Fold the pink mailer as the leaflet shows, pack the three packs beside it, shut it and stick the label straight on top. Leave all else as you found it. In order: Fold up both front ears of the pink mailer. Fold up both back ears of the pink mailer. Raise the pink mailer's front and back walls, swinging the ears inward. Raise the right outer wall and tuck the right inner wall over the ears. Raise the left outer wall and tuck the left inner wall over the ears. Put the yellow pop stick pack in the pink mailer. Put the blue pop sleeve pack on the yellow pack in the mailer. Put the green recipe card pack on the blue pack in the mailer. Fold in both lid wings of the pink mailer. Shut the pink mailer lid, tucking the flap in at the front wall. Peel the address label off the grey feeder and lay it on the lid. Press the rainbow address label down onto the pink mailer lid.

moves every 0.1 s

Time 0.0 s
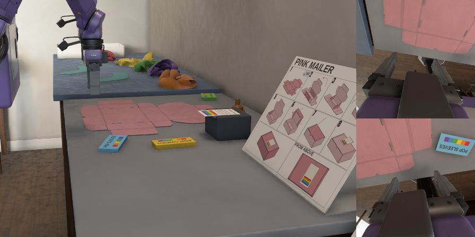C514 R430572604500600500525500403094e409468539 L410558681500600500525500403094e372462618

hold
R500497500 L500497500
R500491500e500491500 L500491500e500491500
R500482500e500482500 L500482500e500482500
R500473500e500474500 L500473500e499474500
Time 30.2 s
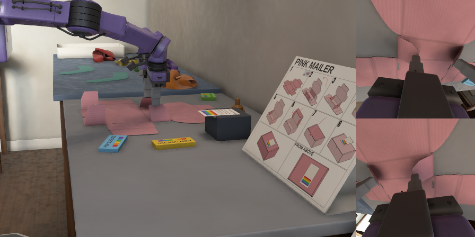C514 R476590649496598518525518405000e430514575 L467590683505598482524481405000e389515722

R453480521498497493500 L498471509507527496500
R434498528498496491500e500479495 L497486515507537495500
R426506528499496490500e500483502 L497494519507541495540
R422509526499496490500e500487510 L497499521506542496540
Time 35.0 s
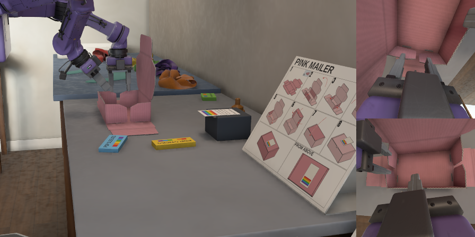C514 R434580658557578526538503408000e427489583 L440587689501600500403501474054e377511740

R537504431493503519500e496491418
R536506431493503518500
R536508431493503518500
R535511431493504518500
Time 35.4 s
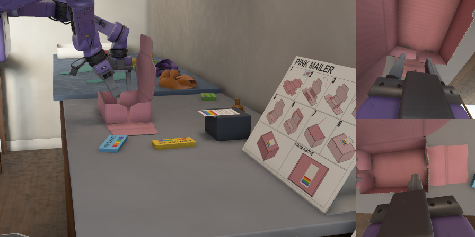C514 R444581637542589519535503407000e425487557 L440587689502600500403502474054e377511740

R536512432493504518500e482505448
R536515432493504518500e483510455
R536518433493504518500e486514464
R535520434492504518500e490515474
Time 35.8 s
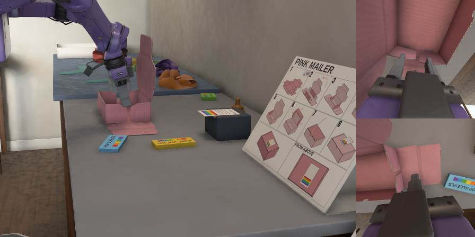C514 R456586611521597510530503405000e418489540 L440587689502600500403502474054e378511740

R534525435492503518500
R533528439492503517500
R525528454493502514500
R517523472495502509500
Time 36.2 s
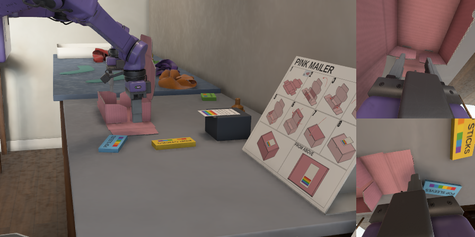C514 R465594593504600503526501403000e418495537 L440587689502600500403502474054e377511740

R509515488497501505500
hold
hold
hold
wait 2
